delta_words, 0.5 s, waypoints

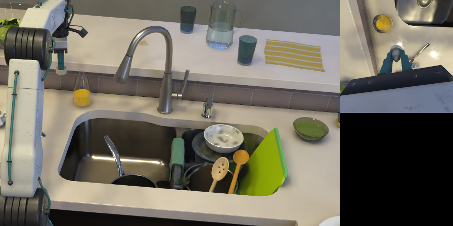R -334 906 1641, -1 100 0, 22 0 -98, 22. Camera 1098, 4 55 83, 100 -7 0

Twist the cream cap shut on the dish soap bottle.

R right 55 down 3 away 41 ccw 11 close 22
